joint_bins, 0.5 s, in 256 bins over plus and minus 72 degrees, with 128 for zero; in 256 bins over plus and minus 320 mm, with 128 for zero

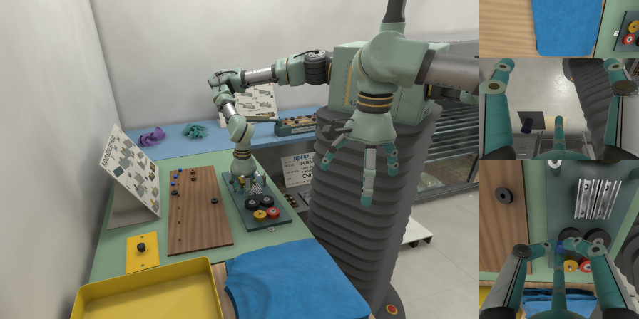R joints 73 64 -106 124 -140 81 101, 345 -313 87, 0 0 -100, -53 85 0, 13, tips 0 -13 147, 13 7 146, -13 7 146. L joints 99 33 -84 113 -119 120 -50, 436 123 360, 0 0 -100, 0 -100 0, 142, tips 0 82 147, 71 -41 147, -71 -41 147. Torso joints 497. Base. Camera 971 299 674, -63 -63 -46, -69 72 -4

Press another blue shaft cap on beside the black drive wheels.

126 125 125 128 124 126 135 1 128 128 128 128 128 128 128 128 128 128 128 128 128 128 128 128 255 128 128 128 128 128 128 128 128 128 128 128 128 128
